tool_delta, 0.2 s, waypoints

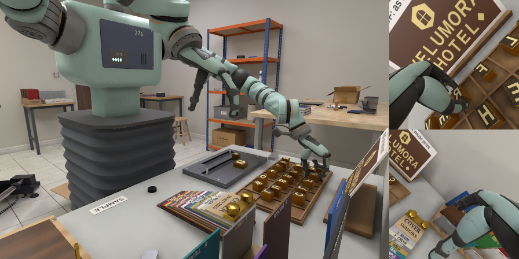R 32 53 414, 0 100 0, 76 0 -65, 81, tips 13 -10 103, 18 89 104, 3 90 105. L 351 273 602, 0 100 0, -74 0 68, 14, tips 13 -21 105, 13 -58 105, 6 -36 62. Base. Camera 303, 0 22 98, 100 0 0

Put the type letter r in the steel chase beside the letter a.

R500500500 L500500500500500500486t500496499i501504499m500500499
